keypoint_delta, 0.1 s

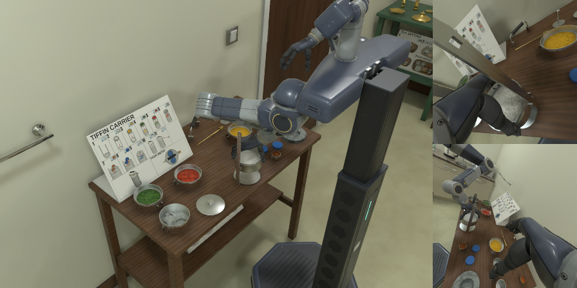R 350 886 1668, -18 95 -26, -93 -25 -28, 96, tips 15 -12 123, 21 106 124, 4 106 125, -13 107 122, -28 104 102. L 139 1148 1374, 0 100 2, 93 1 -38, 96, tips 16 14 122, 22 -111 121, 4 -111 124, -12 -108 121, -28 -103 103. Base. Camera 1255, 0 62 79, 100 0 0

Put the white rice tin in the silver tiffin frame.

R499500499501500501501500501t500500500i500500500r500500500 L500540499495501502504501498t495485502i498514504m502517502r502510503 B500500500
